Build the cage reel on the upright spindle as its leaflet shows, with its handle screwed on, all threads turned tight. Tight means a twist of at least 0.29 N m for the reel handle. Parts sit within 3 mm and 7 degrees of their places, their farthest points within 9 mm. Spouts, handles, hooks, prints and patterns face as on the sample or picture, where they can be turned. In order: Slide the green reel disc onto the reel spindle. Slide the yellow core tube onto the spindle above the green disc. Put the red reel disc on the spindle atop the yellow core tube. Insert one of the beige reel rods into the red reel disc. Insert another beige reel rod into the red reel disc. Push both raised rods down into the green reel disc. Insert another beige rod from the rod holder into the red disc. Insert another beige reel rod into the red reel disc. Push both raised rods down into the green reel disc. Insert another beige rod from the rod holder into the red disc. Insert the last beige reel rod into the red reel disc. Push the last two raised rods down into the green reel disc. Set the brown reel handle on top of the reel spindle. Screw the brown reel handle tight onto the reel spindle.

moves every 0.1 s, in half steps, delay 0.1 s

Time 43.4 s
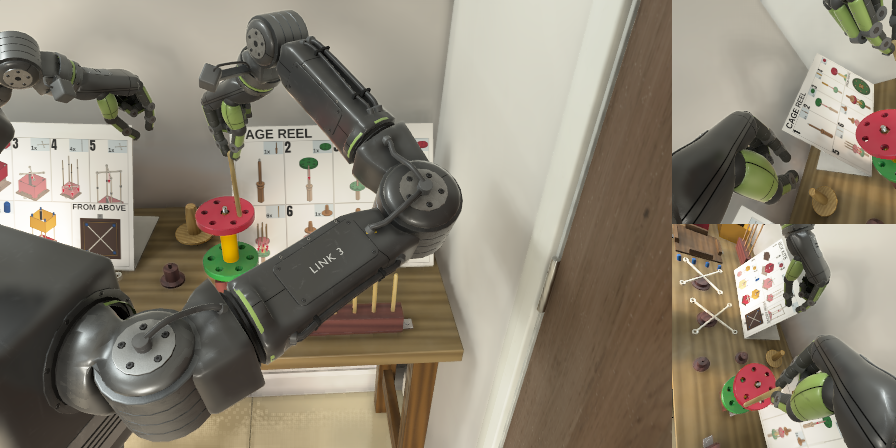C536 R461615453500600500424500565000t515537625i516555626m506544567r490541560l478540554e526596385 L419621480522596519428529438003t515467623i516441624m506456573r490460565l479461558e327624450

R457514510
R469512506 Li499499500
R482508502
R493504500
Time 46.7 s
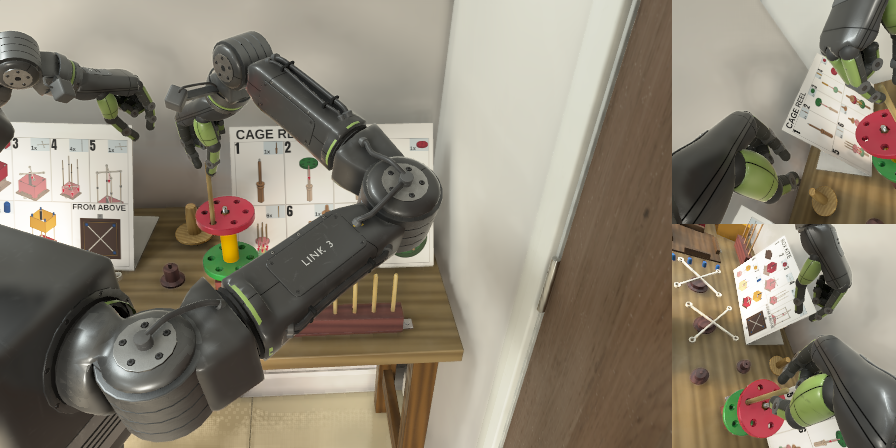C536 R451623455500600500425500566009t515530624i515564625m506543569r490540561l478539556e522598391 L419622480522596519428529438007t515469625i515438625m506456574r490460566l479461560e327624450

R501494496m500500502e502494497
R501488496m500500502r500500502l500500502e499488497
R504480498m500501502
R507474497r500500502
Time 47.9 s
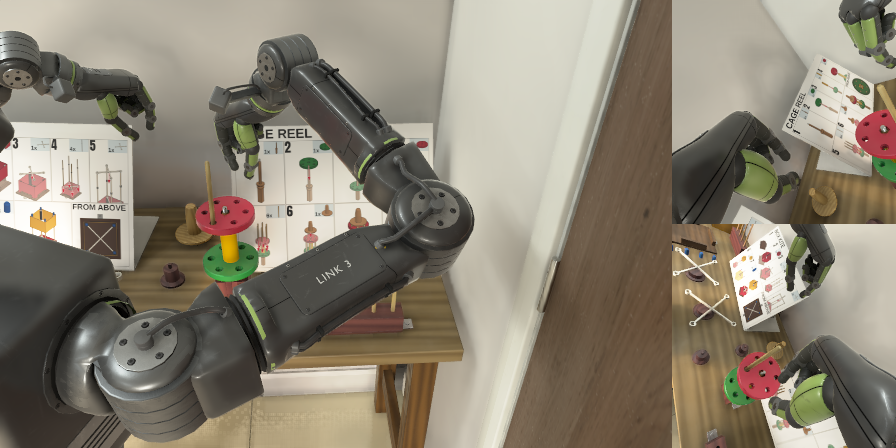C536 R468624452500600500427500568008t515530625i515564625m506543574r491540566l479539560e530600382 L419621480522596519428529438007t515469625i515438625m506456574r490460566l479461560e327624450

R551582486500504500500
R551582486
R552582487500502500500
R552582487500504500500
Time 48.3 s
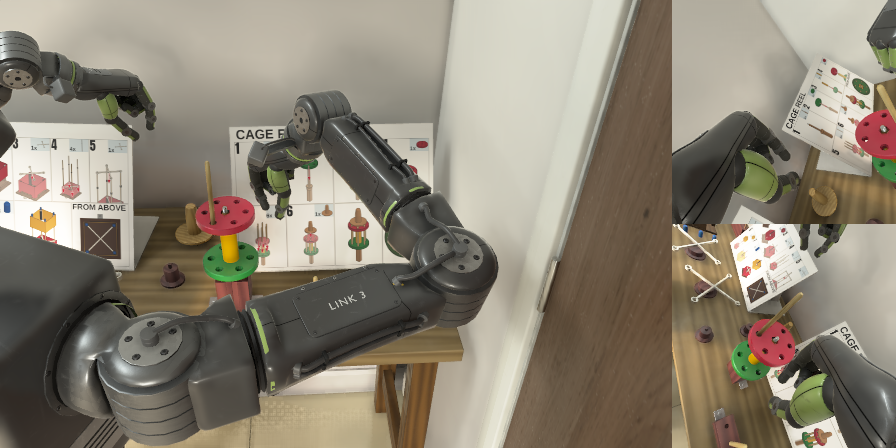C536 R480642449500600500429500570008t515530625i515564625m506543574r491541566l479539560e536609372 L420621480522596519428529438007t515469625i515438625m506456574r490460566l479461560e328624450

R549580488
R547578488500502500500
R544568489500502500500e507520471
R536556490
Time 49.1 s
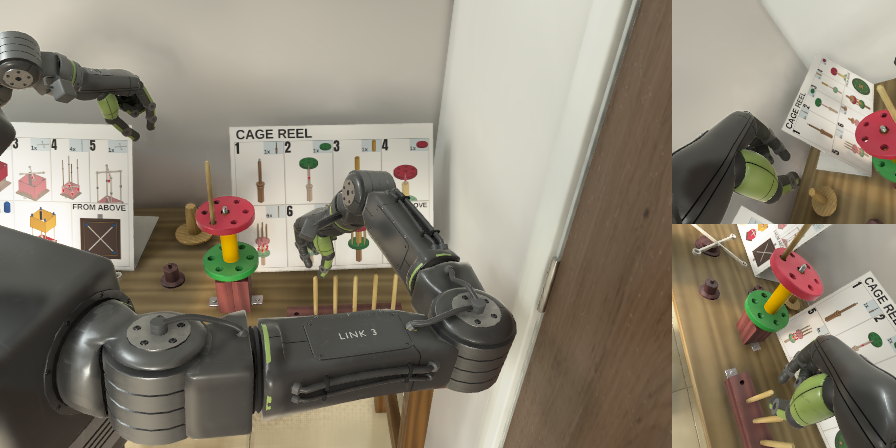C536 R497669446500600500431500572008t515530625i515564625m506543574r491541566l479539560e540620360 L420621480522596519428529438007t515469625i515438625m506456574r490460566l479461560e328624450

hold
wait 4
R497498501
hold
hold
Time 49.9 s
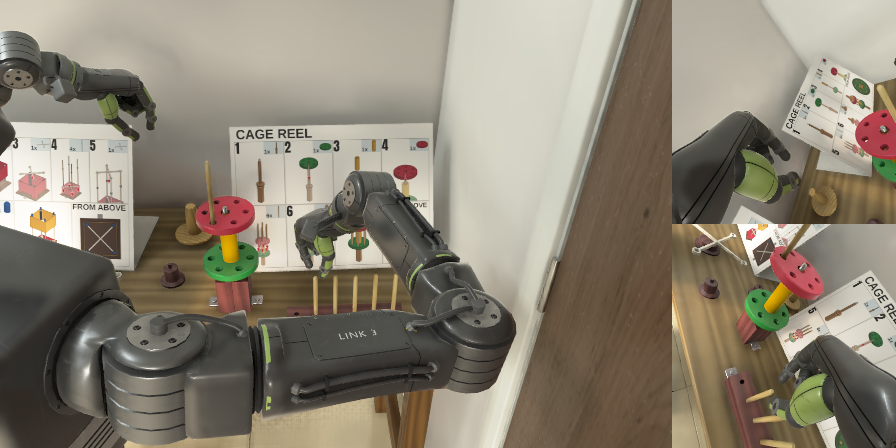C536 R496669446501600500431501572008t515530625i515564625m506543574r491541566l479539560e540621360 L420621480522596519428529438007t515469625i515438625m506456574r490460566l479461560e328624450

hold
R499502497
R498510499
R498518499
R498522499t500506500i500495500
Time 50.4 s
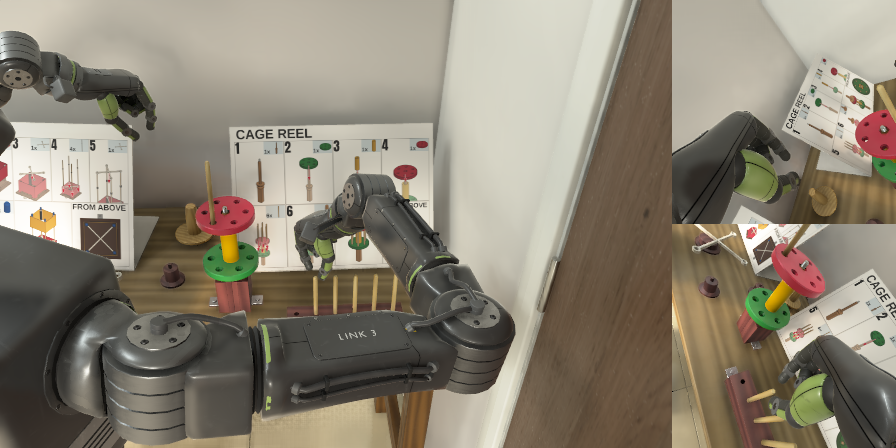C536 R496671446501600500431501572008t515530625i515564625m506543574r491541566l479539560e540621360 L420621480522596519428529438007t515469625i515438625m506456574r490460566l479461560e328624450

R498518499502500501500
R498512499t500506500i500495500
Rt500506500i500495500
Rt500505500i500495500
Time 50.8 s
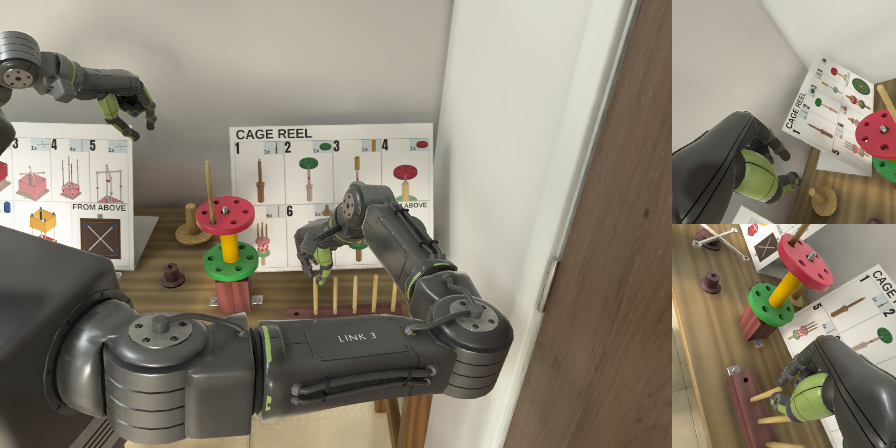C536 R496675446500600500431500572000t515536625i516559626m506543575r491541566l479539560e539623360 L420621480522596519428529438007t515469625i515438625m506456574r490460566l479461560e328624450

R498498499t500505500i501494500
Rt501504498i501495498m500500499
Rt501506497i501494497m500500497r499500497l501500498
hold
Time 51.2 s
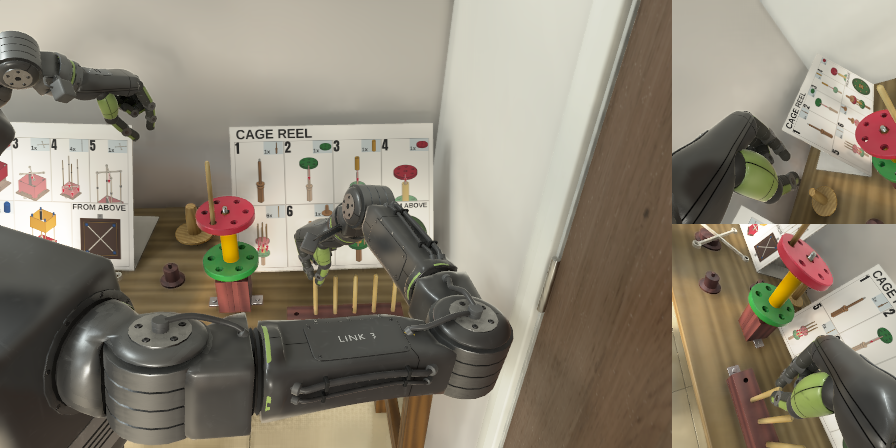C536 R496675446500600500431500572000t515537625i516556626m506543574r491541566l479539560e539623360 L420621480522596519428529438007t515469625i515438625m506456574r490460566l479461560e328624450

Rm500500497l501500497
Rm500500497r500500497l500500497
R498492499
R498484499m500500497r500501497l500501498
R498470499
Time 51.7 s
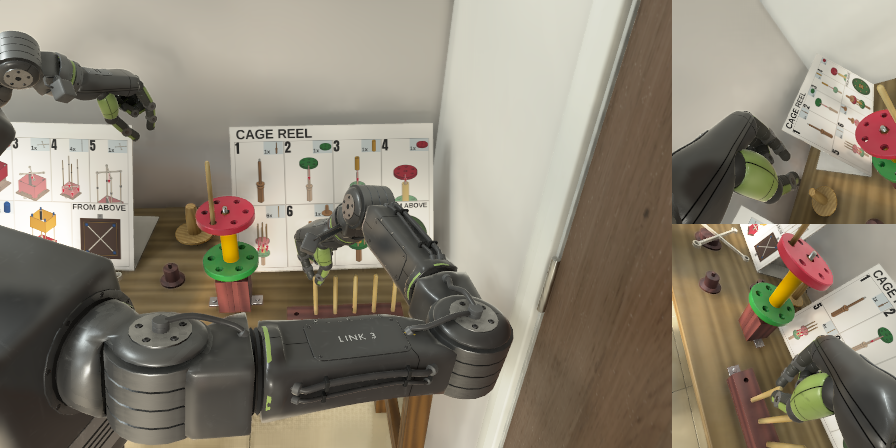C536 R496674446500600500431500572000t515538624i516556625m507543570r490540561l479539556e539623360 L420621480522596519428529438007t515469625i515438625m506456574r490460566l479461560e328624450

R498456499
R494438501500494500500m500501498r500501499l500501499
R487424508498488499500
R478414514498482499500e491466538
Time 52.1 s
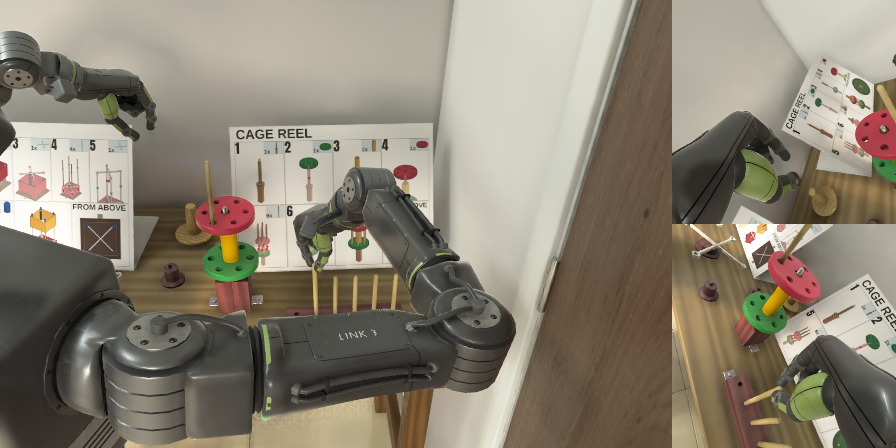C536 R496665447500600500430500571000t515538624i516556625m507544568r490541560l478540554e540620361 L420621480522596519428529438007t515469625i515438625m506456574r490460566l479461560e328624450

R473408518500474500500
R469404520500470500500
R469402520500470500500
R469400520500472500500
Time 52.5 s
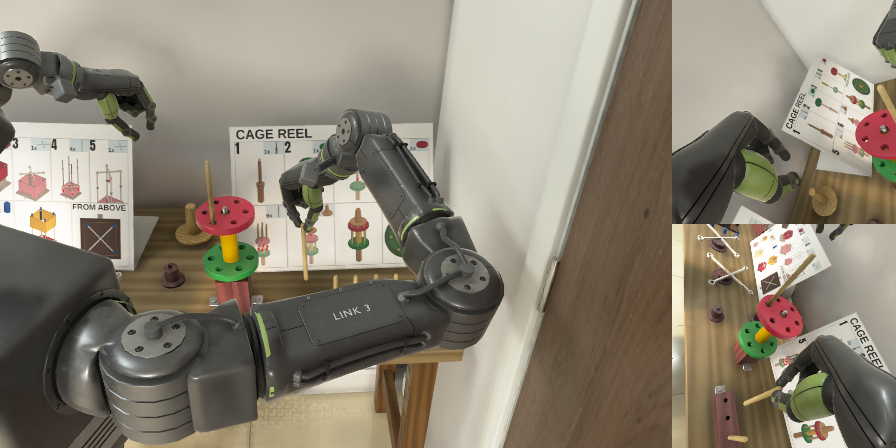C536 R490646451500600500418500557000t515538624i516556625m507545567r490542559l478541554e537613371 L420621480522596519428529438007t515469625i515438625m506456574r490460566l479461560e327624450

R468402519500472500500e463452565
R464410521500470500500e458450561
R461420525500470500500
R458436530500470500500
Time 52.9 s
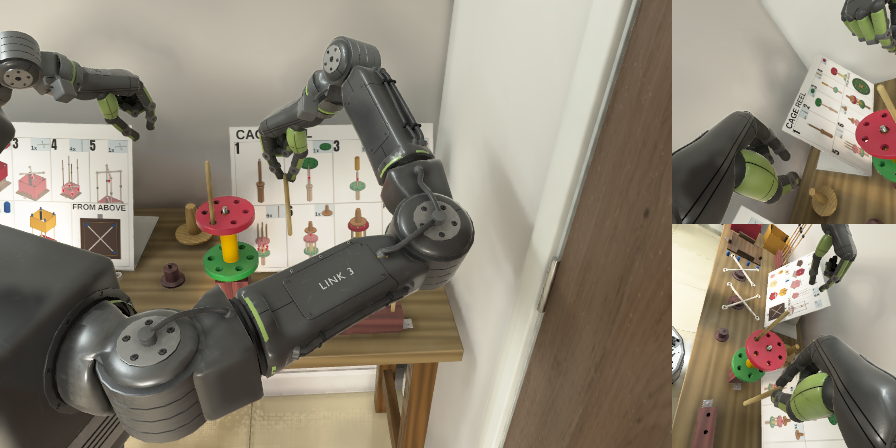C536 R483625456500600500407500537000t515538624i516556625m507545567r490542559l478541554e529603384 L420621480522596519428529438007t515469625i515438625m506456574r490460566l479461560e327624450

R451454532500470500500
R446474536500472500500
R442492538501472498500
R444506537501476498500
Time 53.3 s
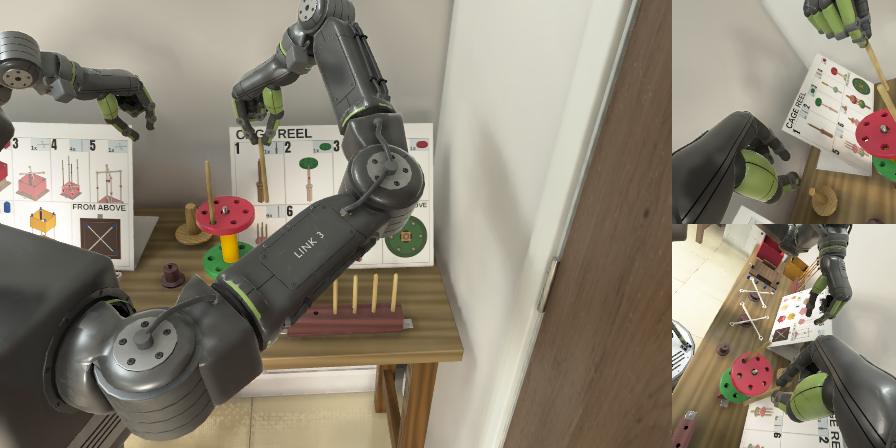C536 R473614463500600500401500515000t515538624i516556625m507545567r490542559l478541554e515596398 L419622480522596519428529438007t515469625i515438625m506456574r490460566l479461560e327624450

R451514532500480500500
R464514524500486500500
R477512513502490501500
R489506505
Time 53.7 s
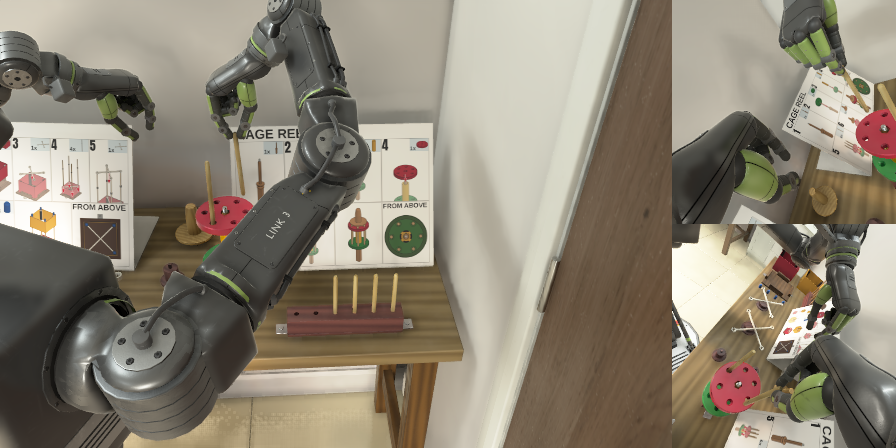C536 R462617471500600499400500500000t515538624i516556625m507545567r490542559l478541554e501596408 L419622480522596519428529438007t515469625i515438625m506456574r490460566l479461560e327624450

hold
hold
R499498497
R499498497
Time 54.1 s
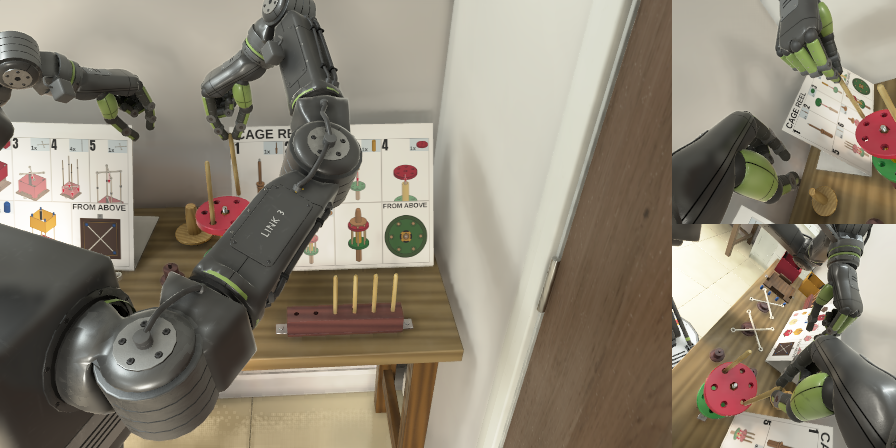C536 R460618472500600500400500497000t515538624i516556625m507545567r490542559l478541554e499596409 L419621480522596519428529438007t515469625i515438625m506456574r490460566l479461560e327624450

R499500497
R498504496
R498510496
R496514495e505504496
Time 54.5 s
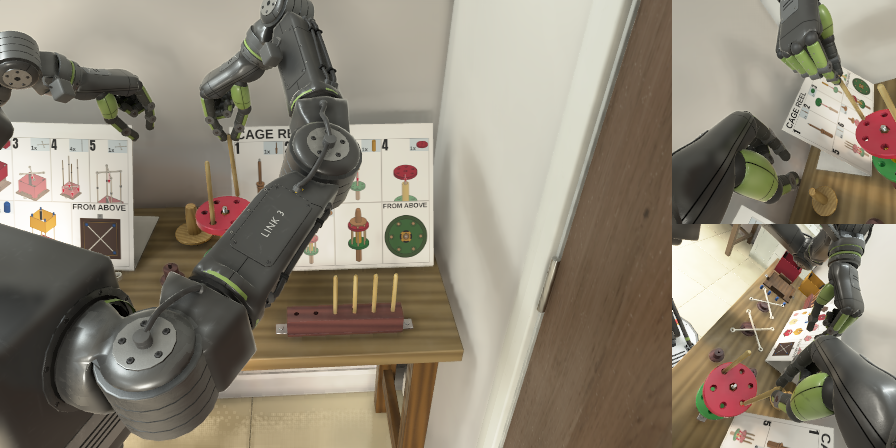C536 R459619472500600500400500497000t515538624i516556625m507545567r490542559l478541554e499596409 L419621480522596519428529438007t515469625i515438625m506456574r490460566l479461560e327624450

R498516496
R499512497
R504510501
R508506503
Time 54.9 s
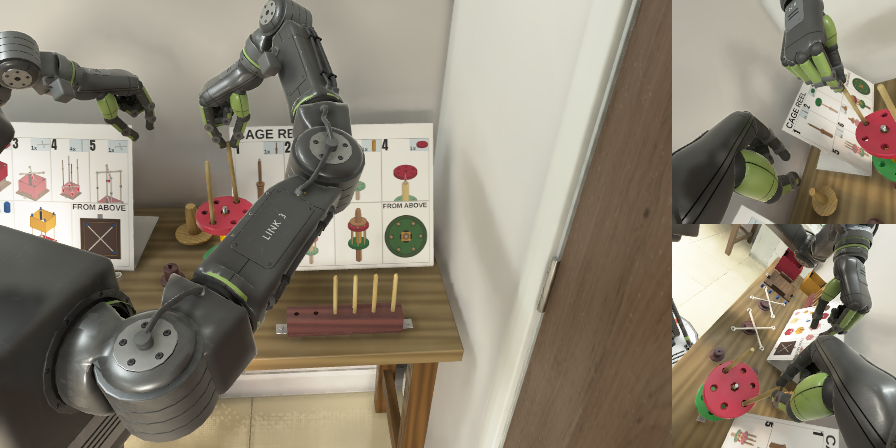C536 R459622472500600500400500498000t515538624i516556625m507545567r490542559l478541554e500598408 L419621480522596519428529438007t515469625i515438625m506456574r490460566l479461560e327624450

R508504503
R507502500
R504500498
hold
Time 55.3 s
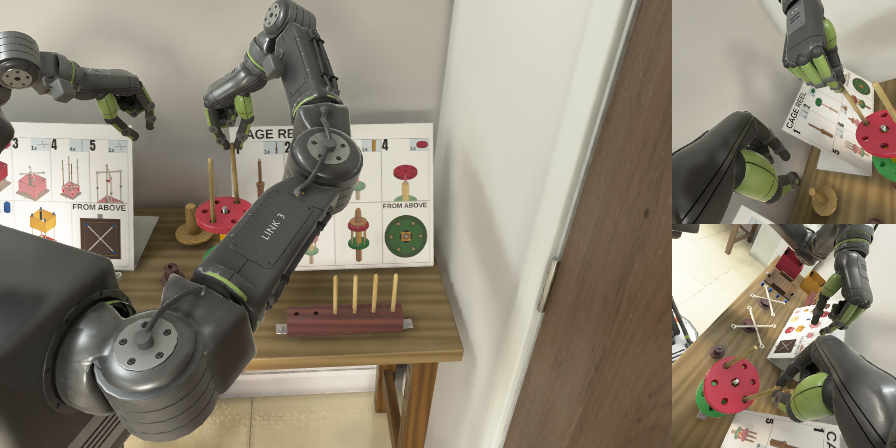C536 R460623473500600500400500498000t515538624i516556625m507545567r490542559l478541554e500598409 L419621480522596519428529438007t515469625i515438625m506456574r490460566l479461560e327624450

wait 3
R502500497
R503500495
hold
hold
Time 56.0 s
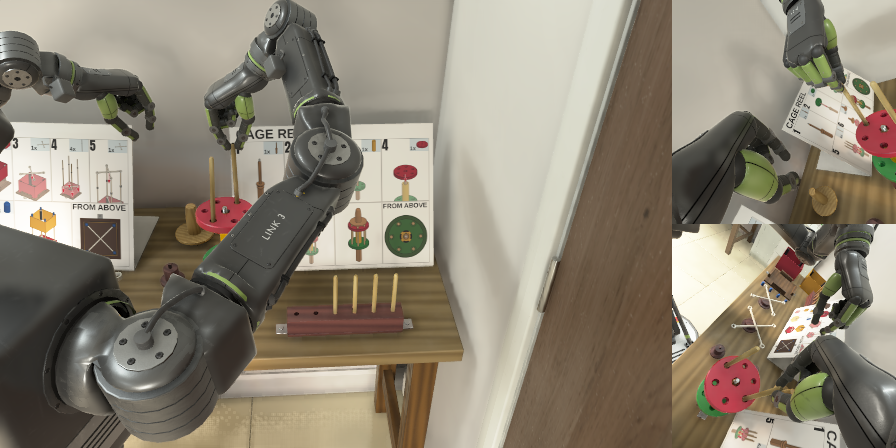C536 R461623473500600500400500498000t515538624i516556625m507545567r490542559l478541554e500598409 L419621480522596519428529438007t515469625i515438625m506456574r490460566l479461560e327624450

hold
Rt500503499i500497499
Rt500501500i500500501
Rt500498500i500502500
Rt500496500i499504500
Rt500494500i499506499m500500502r500500502l500500501
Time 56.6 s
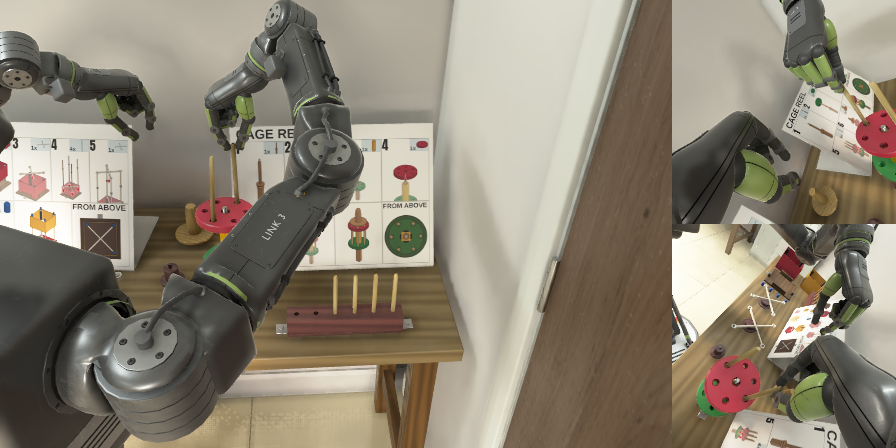C536 R461624473500600500400500498000t515536624i516558626m507545566r490542559l478541554e500598409 L419621480522596519428529438007t515469625i515438625m506456574r490460566l479461560e327624450

Rt500494500m500498504r500500503l500500502
Rt500496500m500499505r500501503l500500503
Ri500501500m500500505r500500502l500500502
R501492496m500500502r500500502l500500502 L505498493
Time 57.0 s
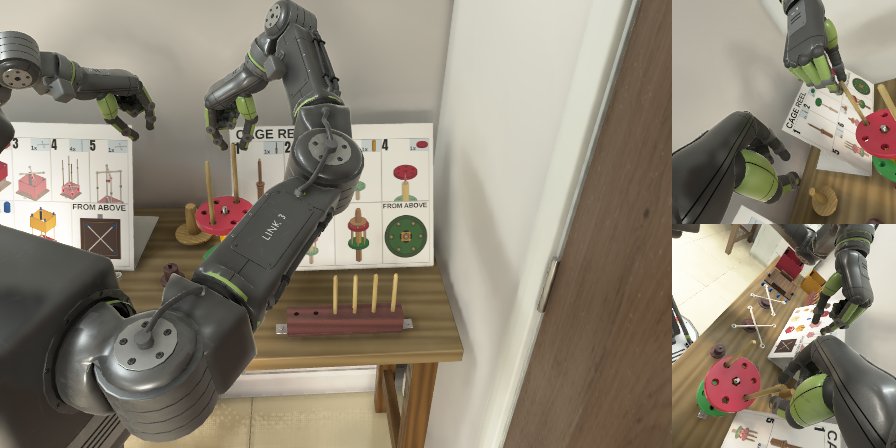C536 R461624473500600500400500498008t515530624i515563625m507543571r490542562l478541556e500598409 L419621480522596519428529438007t515469625i515438625m506456574r490460566l479461560e327624450

R501482496m499500502r500500502 L512498489
R502474497501500503500m499500502r500500502 L525496478
R503470495500500507500 L540492467
R505476493499500516500m500500501r500499501l501499501 L555490455
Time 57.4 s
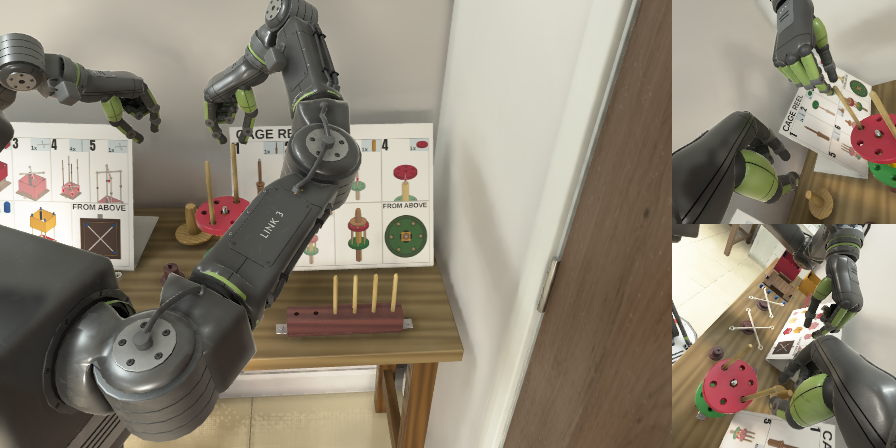C536 R461620473498600500400498498008t515530624i515563625m506543574r490542564l478541558e499597409 L423621477522596519428529438007t515469625i515438625m506456574r490460566l479461560e330624451

R506488495500500524500 L565492447
R509498494501500527500t500504500i500496500r500498501l501499502 L570490444
R506500495499500526500r500499501 L570490444
R503498495499500523500t500504500 L563490446t500494500i501504500
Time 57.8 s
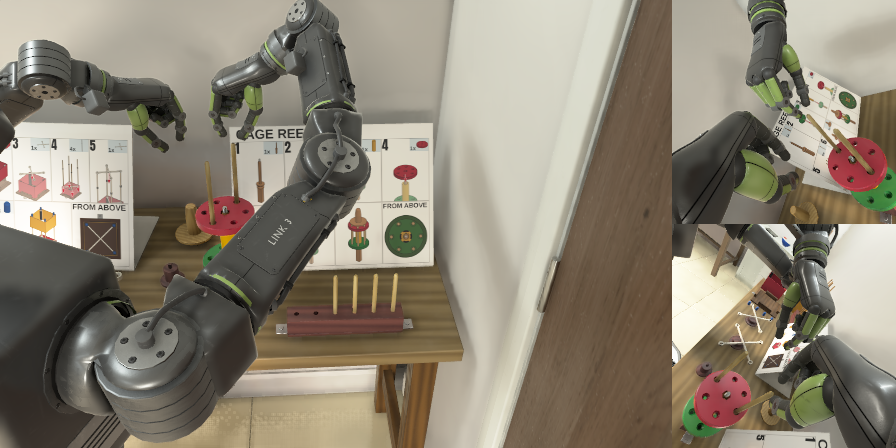C536 R461618472481598500402481498006t515532624i516562625m506543574r490540565l479540559e502600408 L437620466522596519427529438007t515469625i515438625m506456574r490460566l479461560e344622456

R502498494500500514500t500504500i500496500 L555492451
R501500496500500507500t500504500i500496500 L543494462t500494500i501504500
Rt500504500i500496500 L529494476t500495500i500504500
R498498496t500504500i501496500 L513496487t500495500i500504500
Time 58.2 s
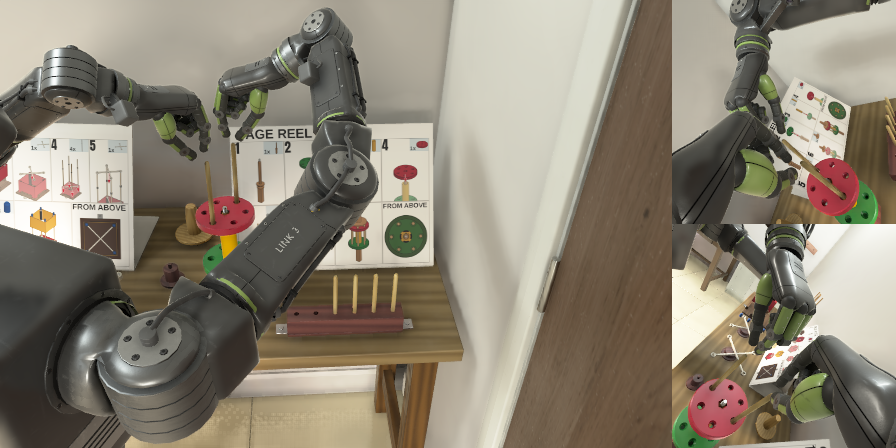C536 R461618472471596499404471498000t515536624i516557625m506543574r490540566l479539560e504603407 L449618457522596519427529438000t515463625i516442625m506456574r490460566l479461560e359619458

Rt500504500i501496500 Lt500495500i500504500
Rt500504500i501496500 L499498497t500496500i501505500
Ri500497500 Lt500496499i500503499
Rt500505498i500495498m500500499l500500499 Lt500491497i501508497m500500498r500500498l500500498
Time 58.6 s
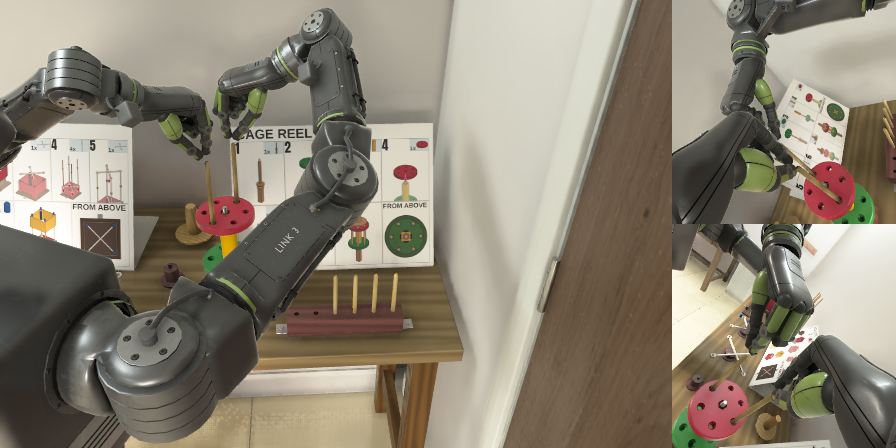C536 R461618472471596499404471498000t515540625i517553626m506543574r490540566l479539560e504604407 L450618457522596519427529438000t515459625i516446626m506456574r490460566l479461560e361618458

Rt501511496i502488496m500500497r500500497l500500498 Lt500490497i501508497m500500497r500500497
R501500498i502489496l501500497 L499500497t500494498i501505498m500500497l501500497
R502502501t501504499i501495499m500500497r500500497 L499504497i501505499m500500497r500500497l501500497
R502506501i500496499m500500497r500500497l501500498 L499506494t501496498m500500497r500500497
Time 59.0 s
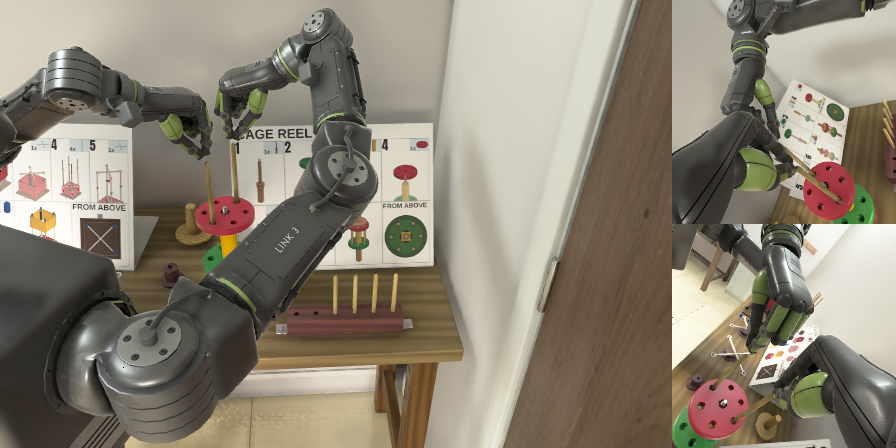C536 R462618472471596499404471498000t515541624i517551625m506543572r490540563l479540557e504604407 L450619456522596519427529438000t515457624i516447626m506456571r490460563l479461557e361618458

R503508499t500504499i500496499m500500497l500500498 L499506494i501505498m500500497r500499498
R503508499r500501498 L501508496i501505498l500499499
R503508499l500501499 L501510498
R501510498 L499510497i500504499
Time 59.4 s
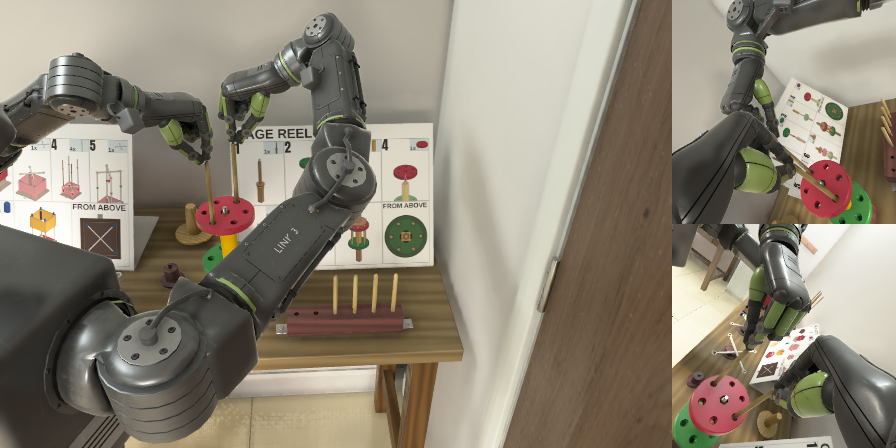C536 R462620473471596499404471498000t514540624i517552626m506543568r490541561l479540555e503604408 L450621456522596519427529438000t515458624i517447625m506456568r491459561l479460555e361619458

R499512497 L498512496
R498516496 L499516494
R496522495i501497499 L499522494t500496499i501504499
R496526495e509510497 L499528494
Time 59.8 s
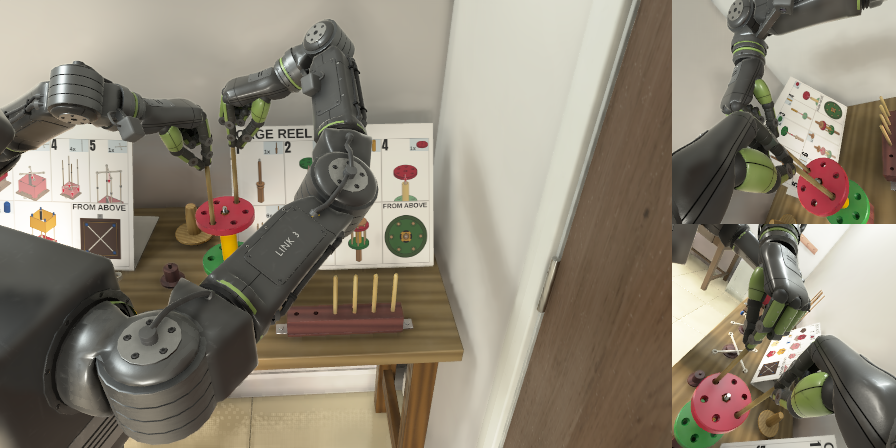C536 R462623472471596499404471498000t514540624i517552626m506543568r490541560l479540555e504606407 L450623455522596519428530438000t515458624i516446626m506456568r491459561l479460555e361621458

R496530495500500500500 L498530492
R496528495t500503499i500499500r500500501 L498530492
R498528496i500500499m500500502r500500502l500499502 L498530492
R498528496t500505498i500499499m500500503r500500503 L499528494
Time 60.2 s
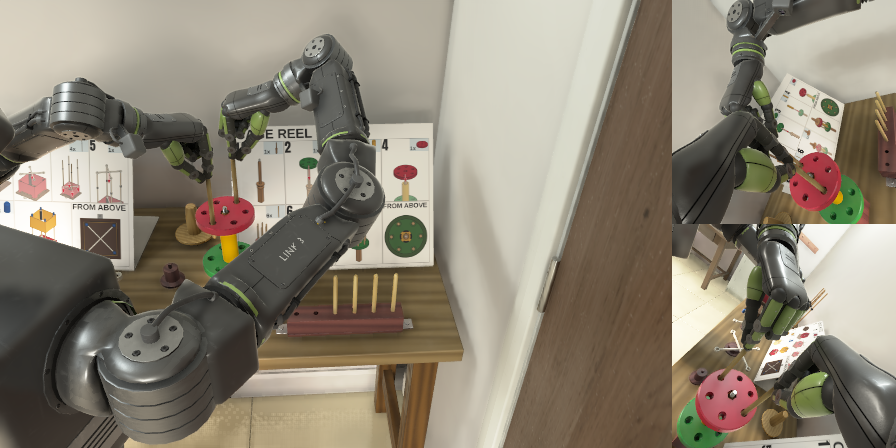C536 R461628472471596499404471498000t514540625i517551626m506543568r490541561l479540555e506609406 L450629454522596519428530438000t515458624i517446626m506456568r491459561l479460555e359625458

R498530496t501506498i501497499m500500502r500500501 L499528497
R498528499t500503499i500501500m500500501r500500501 L498530499
R498524499m500500501r500500501l500500501 L498526499e487510498
R498518499m500500502 L498520499
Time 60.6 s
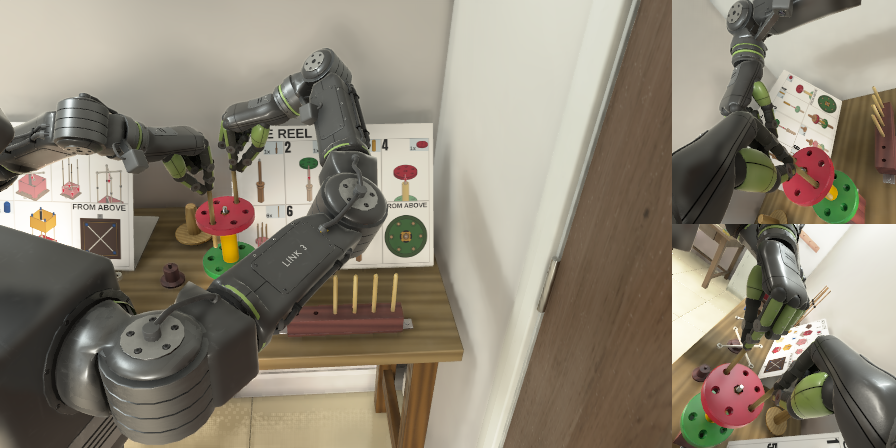C536 R461634472471596499404471498000t514539625i517550625m506543571r490541563l479540557e507613405 L450634454522596519428530438000t515458624i517446626m506456568r491459561l479460555e358628457

R499512497r500500502l500500501
Rl501500501 L499506497
hold
hold
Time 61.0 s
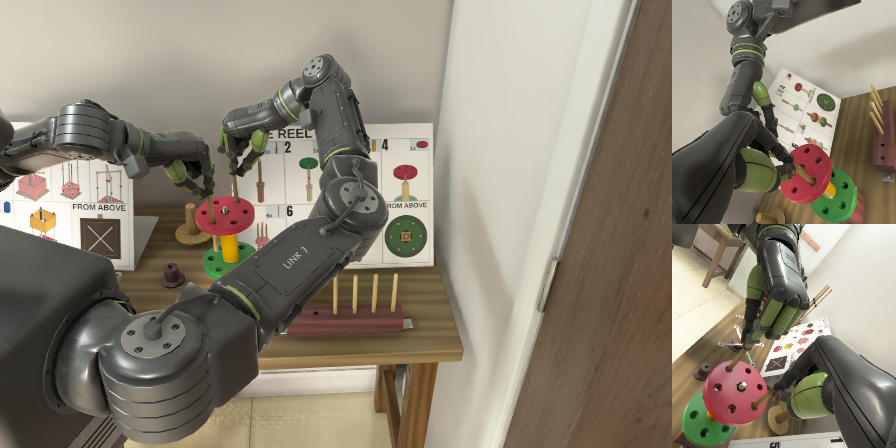C536 R461635472471596499404471498000t514539625i517550625m506543573r490541565l479539558e508614405 L450636454522596519427529438000t515458624i517446626m506456568r491459561l479460555e357629457

Ri500502500
hold
Li501503498
hold
Lt500497498
Li500503499
hold
